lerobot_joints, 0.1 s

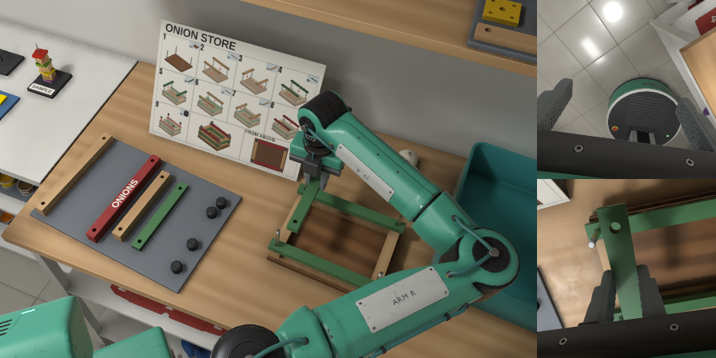R joints 95 92 -88 111 -89 99 68, 426 -554 151, -3 -3 -100, -75 -66 4, 23. L joints 101 42 -90 88 98 -97 46, 646 251 211, 0 0 -100, 0 -100 0, 110. Torso joints 614. Base. Camera -114 -180 1060, 52 -25 -81, -40 -91 2
{"right_j1.pos": 95.3, "right_j2.pos": 92.0, "right_j3.pos": -88.0, "right_j4.pos": 111.4, "right_j5.pos": -88.7, "right_j6.pos": 99.0, "right_j7.pos": 68.4, "right_grip.pos": 21, "left_j1.pos": 100.7, "left_j2.pos": 42.1, "left_j3.pos": -90.1, "left_j4.pos": 88.0, "left_j5.pos": 97.7, "left_j6.pos": -97.3, "left_j7.pos": 46.4, "left_grip.pos": 100, "t1.pos": 614.5, "forward.pos": 0.0, "left.pos": 0.0, "turn_left.pos": 0.0}

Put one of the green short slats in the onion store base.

{"right_j1.pos": 95.2, "right_j2.pos": 91.7, "right_j3.pos": -88.0, "right_j4.pos": 111.6, "right_j5.pos": -88.7, "right_j6.pos": 98.9, "right_j7.pos": 68.9, "right_grip.pos": 0, "left_j1.pos": 100.7, "left_j2.pos": 42.1, "left_j3.pos": -90.1, "left_j4.pos": 88.0, "left_j5.pos": 97.7, "left_j6.pos": -97.3, "left_j7.pos": 46.4, "left_grip.pos": 100, "t1.pos": 614.5, "forward.pos": 0.0, "left.pos": -0.2, "turn_left.pos": 0.0}
